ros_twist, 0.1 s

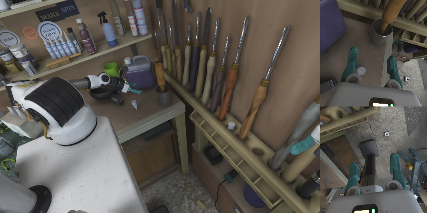R 455 -233 433, 0 0 -100, 0 -100 0, 72. L 335 525 161, 76 1 -64, 0 -100 0, 68. Camera 189 -251 748, 23 68 -70, 88 -45 -15

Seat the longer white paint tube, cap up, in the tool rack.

right_twist: {linear: {x: 0.000, y: 0.000, z: 0.000}, angular: {x: 0.00, y: 0.00, z: 0.00}}
right_gripper: {position: 0.072}
left_twist: {linear: {x: -0.123, y: 0.050, z: -0.106}, angular: {x: 0.00, y: 0.18, z: 0.00}}
left_gripper: {position: 0.053}
